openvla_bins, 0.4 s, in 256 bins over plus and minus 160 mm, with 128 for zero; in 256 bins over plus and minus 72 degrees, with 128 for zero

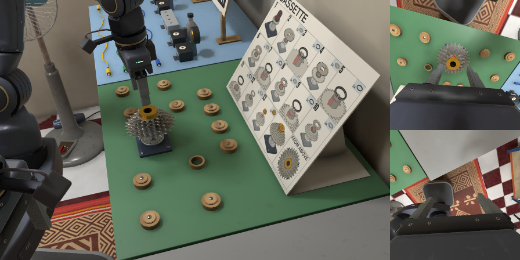R -206 158 486, 6 76 64, -10 65 -75, 110. L -121 -85 911, 8 76 64, -37 -57 73, 59. Base. Camera 665, -7 -76 -64

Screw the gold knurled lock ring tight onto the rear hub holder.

128 128 128 128 128 128 255 99 101 110 128 128 128 138 128 128 128
